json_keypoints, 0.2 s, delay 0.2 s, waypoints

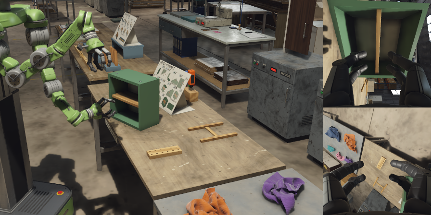R 654 -177 480, 41 -25 -88, -75 45 -48, 56, tips 18 -36 136, 18 37 136, -18 36 136, -18 -36 136. L 563 133 149, 52 86 0, 0 0 100, 47, tips 19 32 147, 18 -32 147, -18 -32 146, -18 32 147. Base. Camera 1345 -1759 988, -22 90 -39, 97 24 0
{"right": {"points": [605.5, -146.3, 585.3, 683.1, -193.9, 498.3, 625.7, -159.3, 461.7], "thumb": [18.2, -35.7, 135.6], "index": [18.4, 36.6, 136.2], "middle": [-18.4, 36.2, 135.9], "ring": [-18.4, -35.8, 136.1]}, "left": {"points": [501.4, 30.6, 149.2, 563.4, 133.2, 183.1, 563.6, 133.2, 115.7], "thumb": [18.6, 31.6, 146.8], "index": [18.4, -31.8, 146.6], "middle": [-18.4, -32.2, 146.4], "ring": [-18.4, 31.7, 146.6]}, "base": [0.0, 0.0, 0.000]}

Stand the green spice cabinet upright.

{"done": true}
